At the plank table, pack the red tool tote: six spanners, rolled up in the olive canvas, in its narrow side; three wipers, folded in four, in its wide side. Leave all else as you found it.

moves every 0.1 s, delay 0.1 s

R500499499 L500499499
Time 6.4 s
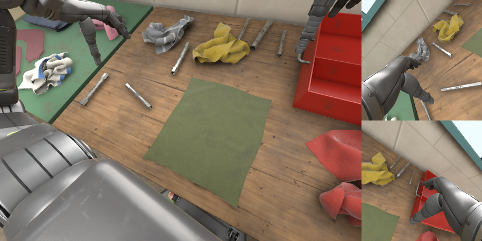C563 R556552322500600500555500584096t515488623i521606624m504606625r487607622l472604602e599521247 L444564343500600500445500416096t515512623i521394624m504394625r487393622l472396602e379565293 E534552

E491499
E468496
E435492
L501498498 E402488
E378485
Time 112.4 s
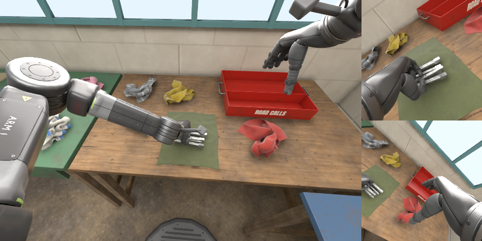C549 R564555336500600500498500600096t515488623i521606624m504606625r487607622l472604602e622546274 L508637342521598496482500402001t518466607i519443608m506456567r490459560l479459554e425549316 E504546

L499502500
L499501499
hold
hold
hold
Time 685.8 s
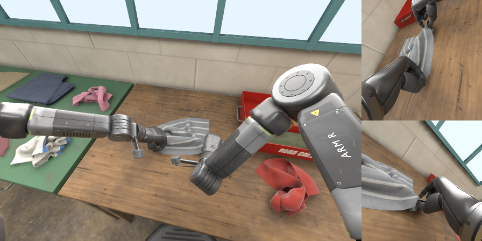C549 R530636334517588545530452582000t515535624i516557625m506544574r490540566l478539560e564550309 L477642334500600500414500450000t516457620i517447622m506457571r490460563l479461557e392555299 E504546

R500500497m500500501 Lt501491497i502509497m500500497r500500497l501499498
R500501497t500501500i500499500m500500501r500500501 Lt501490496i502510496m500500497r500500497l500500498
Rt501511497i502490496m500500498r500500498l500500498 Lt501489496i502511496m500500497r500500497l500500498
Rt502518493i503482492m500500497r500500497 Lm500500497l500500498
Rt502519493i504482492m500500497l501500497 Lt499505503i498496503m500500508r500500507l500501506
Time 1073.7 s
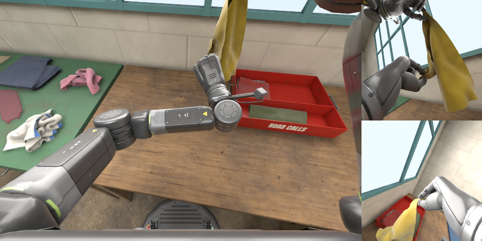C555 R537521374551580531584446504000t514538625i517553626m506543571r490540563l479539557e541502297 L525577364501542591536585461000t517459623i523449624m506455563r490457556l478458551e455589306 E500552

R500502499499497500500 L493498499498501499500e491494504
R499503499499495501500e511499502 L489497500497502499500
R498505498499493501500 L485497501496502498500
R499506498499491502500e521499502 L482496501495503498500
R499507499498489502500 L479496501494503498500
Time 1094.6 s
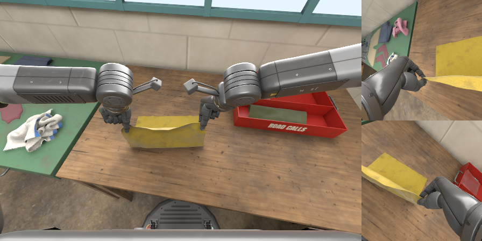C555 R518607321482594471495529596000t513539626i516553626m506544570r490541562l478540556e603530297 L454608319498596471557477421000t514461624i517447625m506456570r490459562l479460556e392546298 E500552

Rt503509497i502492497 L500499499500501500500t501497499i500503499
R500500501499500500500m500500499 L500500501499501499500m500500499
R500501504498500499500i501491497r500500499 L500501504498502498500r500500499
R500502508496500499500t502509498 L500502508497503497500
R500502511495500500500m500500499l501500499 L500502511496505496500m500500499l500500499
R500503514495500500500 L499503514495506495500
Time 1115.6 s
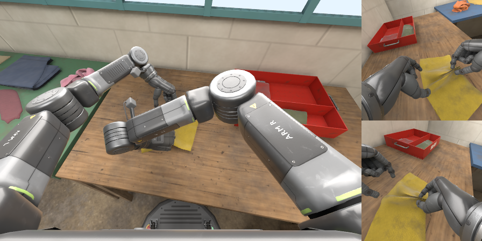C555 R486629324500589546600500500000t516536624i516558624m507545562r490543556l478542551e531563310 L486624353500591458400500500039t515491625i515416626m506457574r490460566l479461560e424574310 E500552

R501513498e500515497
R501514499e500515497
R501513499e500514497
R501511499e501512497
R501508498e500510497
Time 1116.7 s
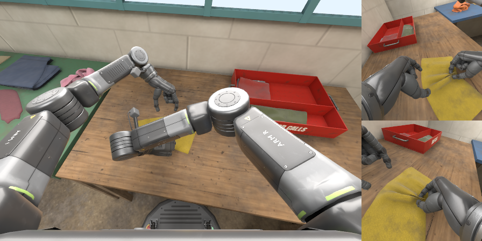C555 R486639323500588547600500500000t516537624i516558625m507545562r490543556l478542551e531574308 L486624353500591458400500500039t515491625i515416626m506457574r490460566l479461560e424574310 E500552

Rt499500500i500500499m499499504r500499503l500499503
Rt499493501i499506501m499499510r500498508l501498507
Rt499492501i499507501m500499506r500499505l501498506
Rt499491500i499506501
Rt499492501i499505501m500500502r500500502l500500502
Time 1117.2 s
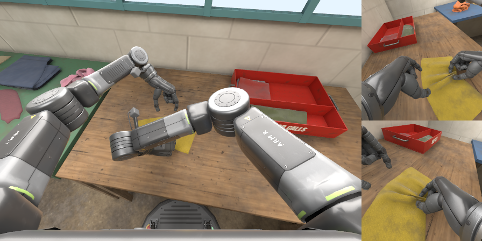C555 R486639323500588547600500500006t516533624i516563625m506544570r490541563l479539558e531574308 L486624353500591458400500500039t515491625i515416626m506457574r490460566l479461560e424574310 E500552

Rt499493500
Rt499492500i499507500m500500502r500500502
Rt498492500i498508500m500500502
Rt498493500i498509500m500500502r500499501
Rt498493501i498509501r500499501
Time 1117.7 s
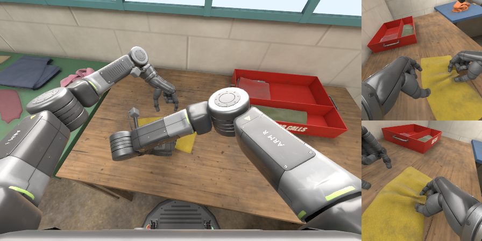C555 R486639323500588547600500500017t515524624i515568625m506543573r490541565l478539559e531574308 L486624353500591458400500500039t515491625i515416626m506457574r490460566l479461560e424574310 E500552

Rt498491500i499511500m500500501
hold
Rt499492500i500509500
Rt499493500i500507500
Rt499492500i500508500
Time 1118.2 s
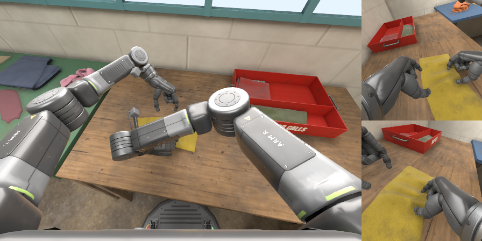C555 R486639323500588547600500500030t515516624i515579625m506543574r490540566l478539559e531574308 L486624353500591458400500500039t515491625i515416626m506457574r490460566l479461560e424574310 E500552

Rt499493500
Rt499492500i500507501
Ri500505501
Rt499492500i500506500
hold
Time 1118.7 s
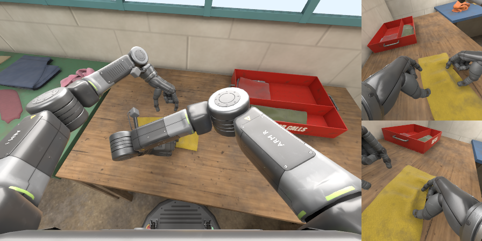C555 R486639323500588547600500500041t515508624i515585626m506543574r490540566l478539559e531574308 L486624353500591458400500500039t515491625i515416626m506457574r490460566l479461560e424574310 E500552

Rt500506500i500498500
Rt501517500i501486500m500500497r500500498l500500498
Rt501525498i501477499r500500497l501500497
Rt500523497i501478498m500500497r500500497
Rt500514497m500500498r500500498
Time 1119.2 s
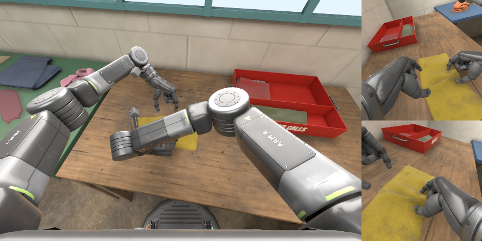C555 R486639323500589547600500500019t516524624i516572625m506543572r490540563l479539557e531574308 L486624353500591458400500500039t515491625i515416626m506457574r490460566l479461560e424574310 E500552

Rt499500500i500500499m500500499r500500499
Rt499484502i499514501m500500502r500500502l500500502
Rt499476503i498521502
Rt499477501i499519501m500500503
Rt499482500i499515500m500500502r500500502l500500502
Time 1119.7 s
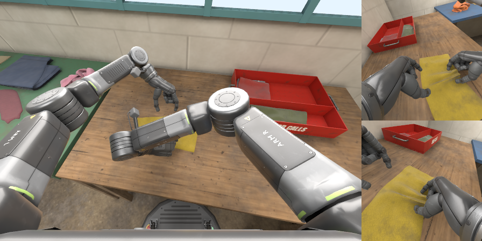C555 R486639323500588547600500500031t516515624i516579625m506543572r490540564l479539558e531574308 L486624353500591458400500500039t515491625i515416626m506457574r490460566l479461560e424574310 E500552

Rt499488499i499510499
Ri499507500
Rt499494500i499507500
Ri499505500
Rt499494500i499507499
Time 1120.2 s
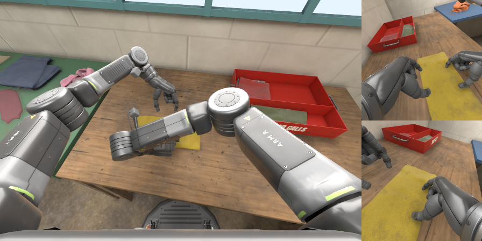C555 R486639323500589547600500500051t515501624i515592626m506543574r490540566l479539560e531574308 L486624353500591458400500500039t515491625i515416626m506457574r490460566l479461560e424574310 E500552

hold
R500499500t499504500i500497500
R500496500t500514500i501486501m500500498r500501498l500500498
R500493499t501523500i502478501m500500497r500500497
R501491499t501523498i502478499m500500497l501500497e499492502
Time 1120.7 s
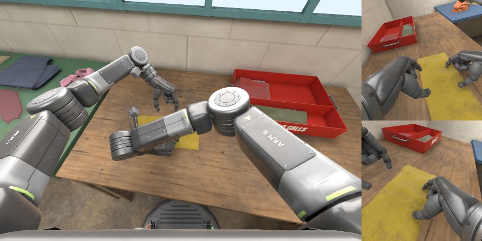C555 R486638323500589546600500500042t515508625i515586626m506543573r490540565l479539559e531573308 L486624353500591458400500500039t515491625i515416626m506457574r490460566l479461560e424574310 E500552

R502491499t500494500i500506500m500500502r500500502l500500501e499490502
R501494499i499513500r500500502
R501496499
Rr500500501
Rt500501500i500499500
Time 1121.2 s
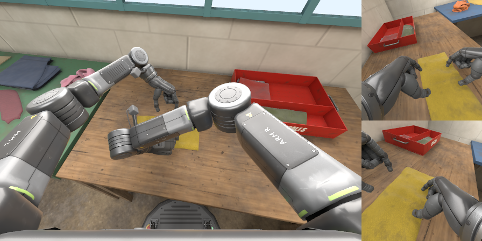C555 R486636323500589546600500500043t515507625i515587626m506543574r490540565l478539559e531571309 L486624353500591458400500500039t515491625i515416626m506457574r490460566l479461560e424574310 E500552

Rt500505500i500498500
Rt500512499i500491500m500500498r500500498l501500499
Rt499500500i499500500m500500501r499500500l501500500
Rt500506499i500493499m500500499r500500499l500500499
Rt500497500i500501500m500500501r500500501l500500501
Rt500501500i500499500
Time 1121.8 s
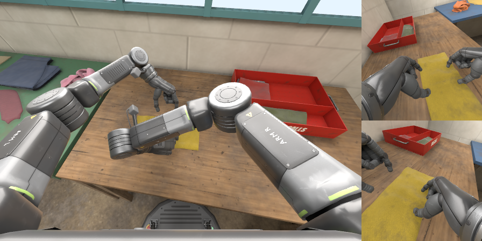C555 R486636323500589546600500500035t515513624i515582626m506543574r490540565l479539559e531570309 L486624353500591458400500500039t515491625i515416626m506457574r490460566l479461560e424574310 E500552

Ri500499500
Rt500503500i500497500
hold
Rt501510499i501491499m500500498r500500498l500500499
Rt500502500i500497500m500501500r499500500l500499500
Rt500508499i500491499m500500498r500500499l500500499
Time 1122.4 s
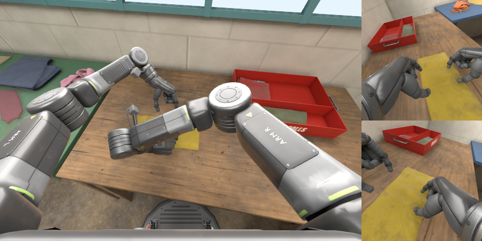C555 R486636323500589546600500500028t515518624i515577625m506543574r490540566l479539559e531571309 L486624353500591458400500500039t515491625i515416626m506457574r490460566l479461560e424574310 E500552

Rt499499500i499501500m500500501r500500501l500500501
Rt500504500i500495500l501500500
Rt500498501i500502501
Ri500501500
hold
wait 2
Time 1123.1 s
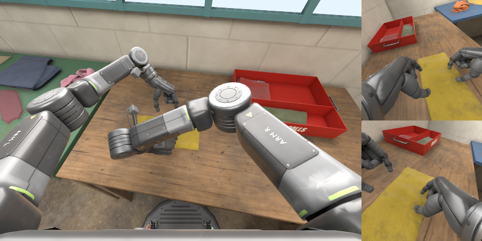C555 R486636323500589546600500500023t515520625i515573625m506544574r490540566l479539559e531571309 L486624353500591458400500500039t515491625i515416626m506457574r490460566l479461560e424574310 E500552

hold
R499500499500501500500
R497501499500502500500t500499500i500501500
R495503498500503500500
R496505498501503500500
R497506498501502500500
R499505499t500501500i500498500
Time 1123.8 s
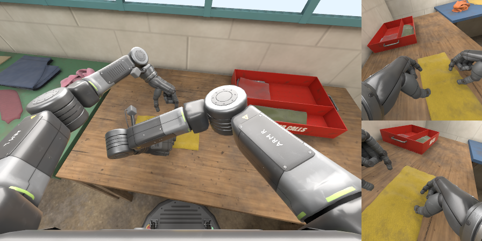C555 R484637323502588547600500496024t515520625i515574625m506544574r490540566l479539559e529572307 L486624353500591458400500500039t515491625i515416626m506457574r490460566l479461560e425574310 E500552

R500503499500501500500t500506499i500496500
R501502499t500501500i500499500
Rt500505499i500497499
R501501499t500508499i501493499m500500497r500500497l500500498
Rt500513497i501488498
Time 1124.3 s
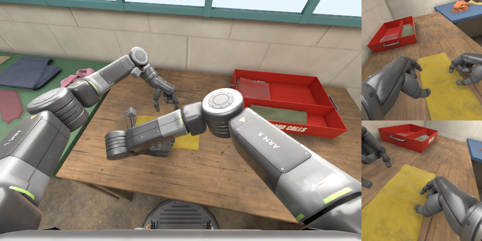C555 R484639323503588547600500495021t516522624i515572625m506544574r490540566l479539559e527573307 L486624353500591458400500500039t515491625i515416626m506457574r490460566l479461560e425574310 E500552

Rt501519495i502483496m500500497r500500497l501500497
Rt501517495i502484495m500500497r500500497
Rt500510498i501491498m500500497r500500497l501501497
Rt499501501i499499501m500500497r500500497
Ri499500501m500500497r500500497l500500498
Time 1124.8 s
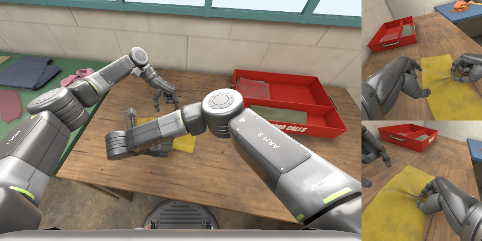C555 R484640323503588547600499495000t516537622i517558623m506544569r490540561l479539555e527573306 L486624353500591458400500500039t515491625i515416626m506457574r490460566l479461560e425574310 E500552

Rt500503500i500497500m500500497r500501497l500500498
Rt500508498i501493498m500500497
Rt500510497i501491497m500500497l500501498
Rt501513496i502488496m500501498r499501499
Rt501515495i502486495l500501499
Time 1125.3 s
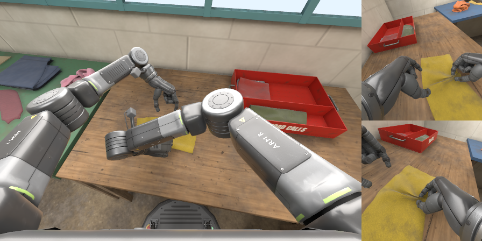C555 R484639323503588547600499495000t516537623i516558624m507544564r490541557l479540552e527573307 L486624353500591458400500500039t515491625i515416626m506457574r490460566l479461560e425574310 E500552

Rt501516494i502485494m500501499r500501499l500501499
Rr500501499
Ri503484494r500502499
hold
hold
Rt501516494
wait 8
Rt501513496i502488496
Rt501510497i501490497
Rt500508497i500492497m500500501l500500501
Rt499502499i499497499m500500502r500498503l500500503
Rt499495501i499503501m500499506r500499505l501498507
Rt499493501i499505501m500499510r500498506l500498504
Rt499493501i499506501l500499502
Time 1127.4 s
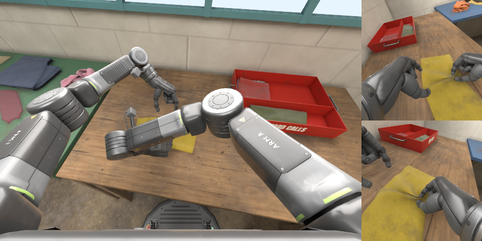C555 R484639323503588547600499495001t516536623i516559624m507544565r490541559l478541554e527573307 L486624353500591458400500500039t515491625i515416626m506457574r490460566l479461560e425574310 E500552

Rt499494501i499505501r500500502l500500502
Rt499492501i499508501m499500502r500500502
Rt499492501i499508501r500500502
Rt499492501i499508501r500500502l501500502
Rr500500502
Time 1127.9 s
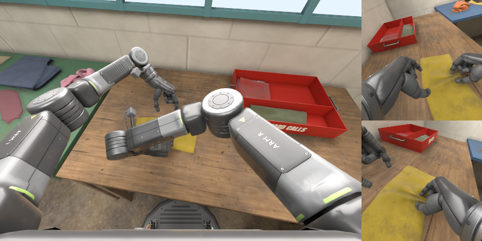C555 R484639323503588547600499495011t516528624i515565625m506544574r490541564l478540558e527573307 L486624353500591458400500500039t515491625i515416626m506457574r490460566l479461560e425574310 E500552

Rt498492500i499508500
Ri499508500
Rt498493500
Rt499498500i500502500
Rt500508499i501492499m500500499r500500499l500500499
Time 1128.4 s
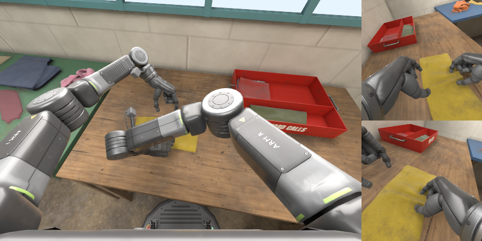C555 R484639323503588547600499495022t515522624i515573625m506544574r490541566l479540560e527573307 L486624353500591458400500500039t515491625i515416626m506457574r490460566l479461560e425574310 E500552

Rt501517497i502484497m500500497r500500497l500500497
Rt501523494i502478494
Rt501517495i502485495m500500497r500500497l501500497
Rt500507498i501493498r500500499l501500499
Rt500498501i500502501m500500501r500500501l500500501
Rt499488502i499510502m500500502r500500502
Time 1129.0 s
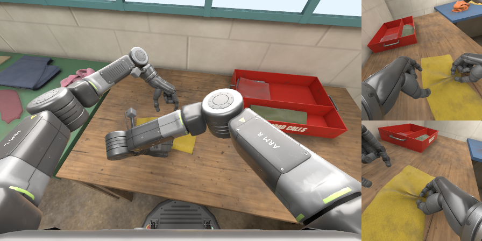C555 R484640323503588547600499495000t516536622i517558623m506544570r490541562l479540556e527573306 L486624353500591458400500500039t515491625i515416626m506457574r490460566l479461560e425574310 E500552

Rt499486502i499513502m500500502r500500502l500500502
Rt498486502i498513502m500500502r500500502l500500502
Rt498489501i498510501m500500502r500500502
Rt498491501i498507501m500500502
Ri499506501
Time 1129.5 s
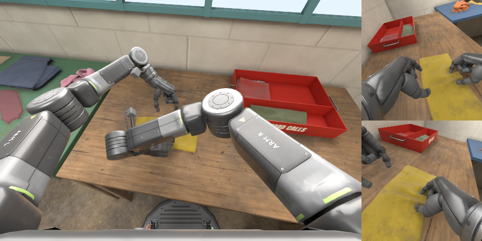C555 R484639323503588547600499495020t516522624i515572625m506544573r490540565l478539559e527573307 L486624353500591458400500500039t515491625i515416626m506457574r490460566l479461560e425574310 E500552

Rt499492501i499507501
hold
Rt499491500i499508500
Ri500507499
Ri500506499
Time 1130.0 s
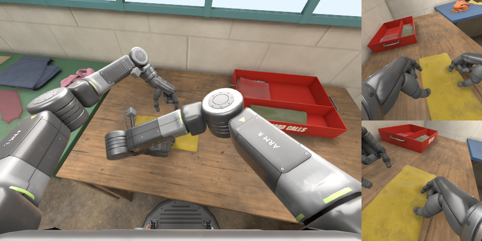C555 R484639323503588547600499495031t515515625i515578626m506544574r490540566l478540559e527573307 L486624353500591458400500500039t515491625i515416626m506457574r490460566l479461560e425574310 E500552

Rt499499500i500501500
Rt500509499i501490499m500500499r500500499
Rt500518498i501481498m500500497r500500497l500500498
Rt501524496i502477496l501500497
Rm500500497r500500497
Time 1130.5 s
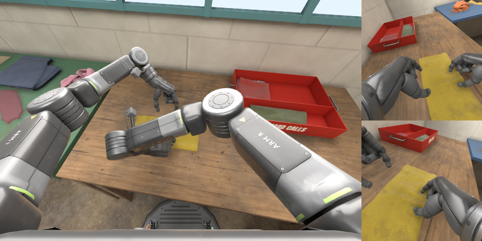C555 R484639323503588547600500495024t516519624i516572625m506544573r490541565l478540559e527573307 L486624353500591458400500500039t515491625i515416626m506457574r490460566l479461560e425574310 E500552

Rt500507499i501495499
R501498499t499493502i499508502m500500501r500500501l500500501
R501495499t498486503i498514503m500500502
R501493499t498482502i498517502m500500502r500500503l500499502
R501492499t499491501i499508501m500500502l500500502
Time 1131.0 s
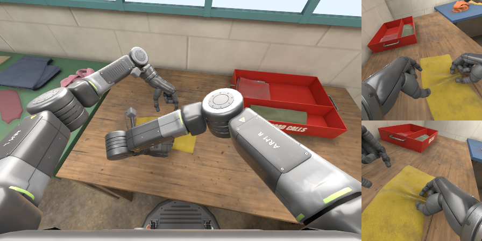C555 R484639323503588547600499495013t516528623i516567624m506543572r490540563l479540557e528573307 L486624353500591458400500500039t515491625i515416626m506457574r490460566l479461560e425574310 E500552

R501493499t500495500i500504500m500500502r500500502l500500502
R501495500
R501497500
hold
hold
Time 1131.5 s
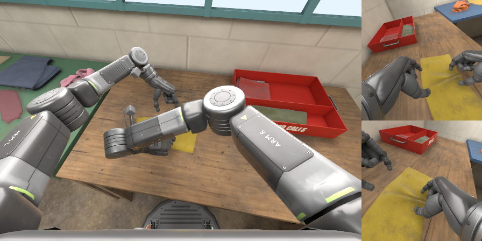C555 R484636323503588547600500495028t515517624i515577625m506543574r490540566l479539560e528572307 L486624353500591458400500500039t515491625i515416626m506457574r490460566l479461560e425574310 E500552

Rt500502500
Rt500507500i500494500m500500499r500500499l500500499
Rt500502500i500499500m500500501r499500500l501500500e499496501
Rt500505500i500495500m500501500
Rt501510498i501490498m500500497r500500498l500500498
R500498499t500501500i500499500m500500501r500500501l500500501
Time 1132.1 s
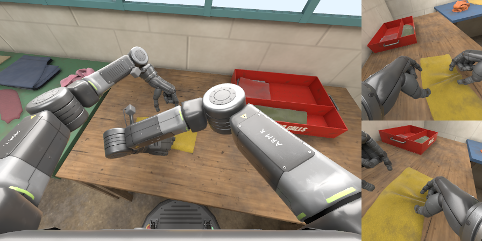C555 R484636323503588547600499495021t515522624i515573625m506544574r490540566l479539559e528570307 L486624353500591458400500500039t515491625i515416626m506457574r490460566l479461560e424574310 E500552

Rt500507499i500494499m500499500r500500499l500500499
Rt499495501i499504501m500500502r500500501l500500501
Rt500499501i500500501
Rt500500501i500500501
Rt501508499i501492499m500500498r500500499l501500499
R501498499t500503500i499496500m500501500r500500501l501500500
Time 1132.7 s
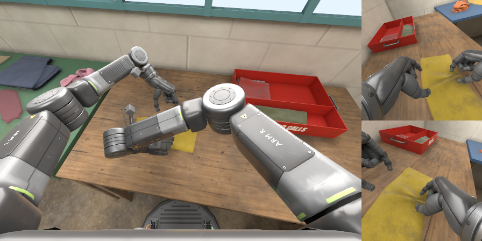C555 R484636323503588547600499495015t515526625i516569625m506543574r490540566l478539559e527570307 L486624353500591458400500500039t515491625i515416626m506457574r490460566l479461560e424574310 E500552

Rt500506499i500494499m500500499r500501500
Rt499498500i499501500m500500501r500500501l500500501
Rt500498500i500501500
Rt500502500i500498500r500500499l500500499
Rt500500501i500500501r499500500l501500500
Rt500505499i500496499r500500499l500500499
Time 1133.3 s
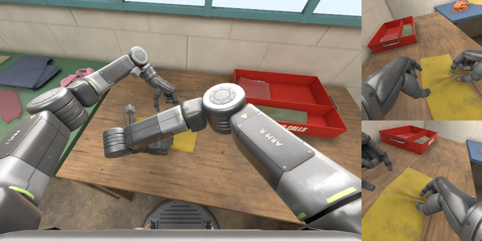C555 R484636323503588547600499495009t515530624i515564625m506543574r490540565l479539559e527570307 L486624353500591458400500500039t515491625i515416626m506457574r490460566l479461560e424574310 E500552

Rt500498500i500501500r500500501l500500501
hold
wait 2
R501500499t500498500i499502500
Rt500496500i499504500
R501502499
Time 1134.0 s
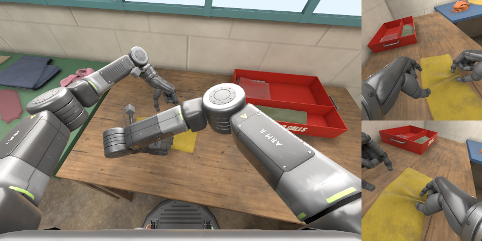C555 R484636323503588547600499495011t515529624i515565625m506544574r490540566l479539560e527570307 L486624353500591458400500500039t515491625i515416626m506457574r490460566l479461560e424574310 E500552

R501503499t500497500i500503500
R501504499
R501504499i500502500e501507498
R501504499e502508498
R501504499t500497500i500503500e501507498
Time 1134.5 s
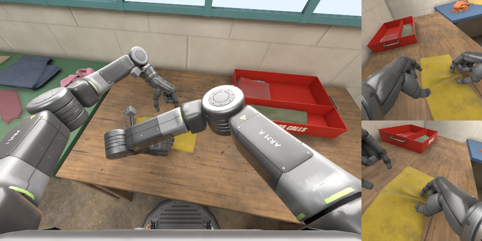C555 R484638323503588547600499495017t515525624i515569625m506544574r490540566l479539560e527572307 L486624353500591458400500500039t515491625i515416626m506457574r490460566l479461560e424574310 E500552

R501503499
R501502499t500496500i500503500
Rt500493501i500505501
Rt499493501i499506501
Rt499493501
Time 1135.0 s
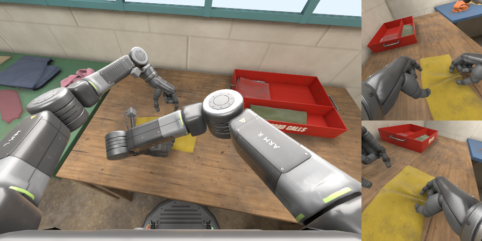C555 R484639323503588547600499495019t516523624i516571625m506544574r490540566l479539560e528574307 L486624353500591458400500500039t515491625i515416626m506457574r490460566l479461560e425574310 E500552

Rt498493500i499506500
Rt498492500i499508500
Rt498492500i499508500
hold
Rt498492500i499507500
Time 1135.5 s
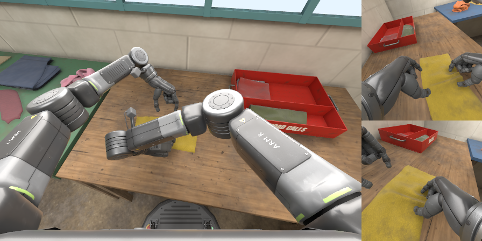C555 R484639323503588547600499495030t516516624i515578625m506544574r490540566l479539560e528574307 L486624353500591458400500500039t515491625i515416626m506457574r490460566l479461560e425574310 E500552

hold
Rt498492500i500507500
Rt498493500
Rt498491499i500507499
hold
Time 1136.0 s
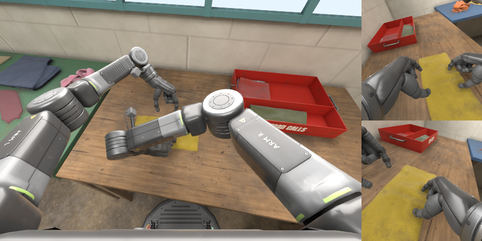C555 R484639323503588547600499495039t516510624i515585625m506544574r490540566l479539560e528574307 L486624353500591458400500500039t515491625i515416626m506457574r490460566l479461560e425574310 E500552

Rt497490499i500506499
Rt497492500
Rt497491500i500506500
hold
R500501499t497492499i500504500
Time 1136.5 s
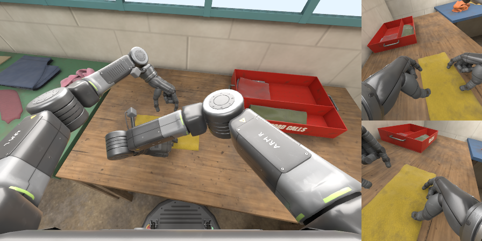C555 R484639323503588547600500495052t516501624i515593624m506544574r490540566l479539560e528574307 L486624353500591458400500500039t515491625i515416626m506457574r490460566l479461560e424574310 E500552

Ri500503500
Rt497492499i500505500
hold
Rt497494499i500504500
Ri500501500
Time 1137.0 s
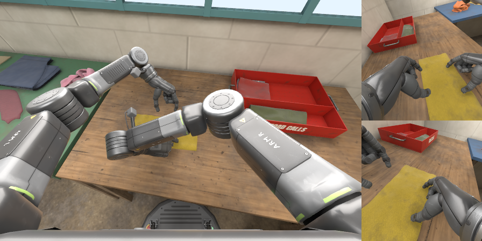C555 R484640323503588547600500495062t515494624i515599625m506544574r490540566l479539560e528574306 L486624353500591458400500500039t515491625i515416626m506457574r490460566l479461560e424574310 E500552

Rt498498499
Rt500506501i500493501r500500499l500500499
Rt500515502i500486502m500500497r500500497l500500497
Rt501521502i501480502l501500497
Rt500515501i500487501m500500497r500500497
Rt499506500i499495500m500500497r500500497l501501497
